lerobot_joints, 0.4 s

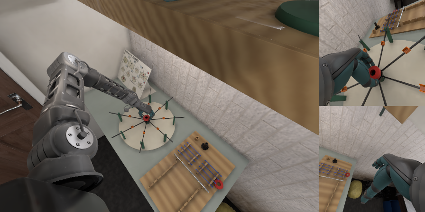R joints 111 36 -80 135 -98 99 -83, 361 -49 1301, 0 0 -100, 100 0 0, 96, tips 15 -12 123, 21 106 124, 4 106 125, -13 107 122. L joints 35 95 -92 88 1 23 66, 311 584 866, -1 0 -100, -88 47 1, 44, tips 15 -16 124, 24 -74 125, 6 -75 125, -11 -43 56. Torso joints 481. Base. Camera 190 70 1640, 25 58 -78, 92 -40 0
{"right_j1.pos": 111.5, "right_j2.pos": 35.7, "right_j3.pos": -80.0, "right_j4.pos": 134.8, "right_j5.pos": -98.4, "right_j6.pos": 99.3, "right_j7.pos": -82.6, "right_grip.pos": 100, "right_thumb_x.pos": 15.0, "right_thumb_y.pos": -12.1, "right_thumb_z.pos": 123.1, "right_index_x.pos": 21.1, "right_index_y.pos": 105.7, "right_index_z.pos": 124.2, "right_middle_x.pos": 4.0, "right_middle_y.pos": 106.3, "right_middle_z.pos": 125.3, "right_ring_x.pos": -12.5, "right_ring_y.pos": 106.7, "right_ring_z.pos": 121.6, "left_j1.pos": 34.9, "left_j2.pos": 95.0, "left_j3.pos": -92.1, "left_j4.pos": 88.2, "left_j5.pos": 0.8, "left_j6.pos": 23.2, "left_j7.pos": 66.3, "left_grip.pos": 46, "left_thumb_x.pos": 14.8, "left_thumb_y.pos": -16.0, "left_thumb_z.pos": 124.0, "left_index_x.pos": 23.9, "left_index_y.pos": -74.5, "left_index_z.pos": 125.4, "left_middle_x.pos": 6.3, "left_middle_y.pos": -74.9, "left_middle_z.pos": 125.0, "left_ring_x.pos": -10.7, "left_ring_y.pos": -43.0, "left_ring_z.pos": 55.8, "t1.pos": 481.1, "forward.pos": 0.0, "left.pos": 0.0, "turn_left.pos": 0.0}

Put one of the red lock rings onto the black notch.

{"right_j1.pos": 111.5, "right_j2.pos": 35.7, "right_j3.pos": -80.0, "right_j4.pos": 134.8, "right_j5.pos": -98.4, "right_j6.pos": 99.3, "right_j7.pos": -82.6, "right_grip.pos": 100, "right_thumb_x.pos": 14.9, "right_thumb_y.pos": -12.0, "right_thumb_z.pos": 123.1, "right_index_x.pos": 21.1, "right_index_y.pos": 105.6, "right_index_z.pos": 124.3, "right_middle_x.pos": 3.9, "right_middle_y.pos": 106.3, "right_middle_z.pos": 125.3, "right_ring_x.pos": -12.6, "right_ring_y.pos": 106.7, "right_ring_z.pos": 121.6, "left_j1.pos": 34.9, "left_j2.pos": 93.6, "left_j3.pos": -92.8, "left_j4.pos": 86.7, "left_j5.pos": 2.7, "left_j6.pos": 23.2, "left_j7.pos": 64.3, "left_grip.pos": 30, "left_thumb_x.pos": 15.7, "left_thumb_y.pos": -25.0, "left_thumb_z.pos": 122.9, "left_index_x.pos": 23.1, "left_index_y.pos": -70.0, "left_index_z.pos": 124.9, "left_middle_x.pos": 6.3, "left_middle_y.pos": -71.1, "left_middle_z.pos": 124.4, "left_ring_x.pos": -10.8, "left_ring_y.pos": -43.1, "left_ring_z.pos": 55.8, "t1.pos": 481.1, "forward.pos": 0.0, "left.pos": 0.0, "turn_left.pos": 0.0}
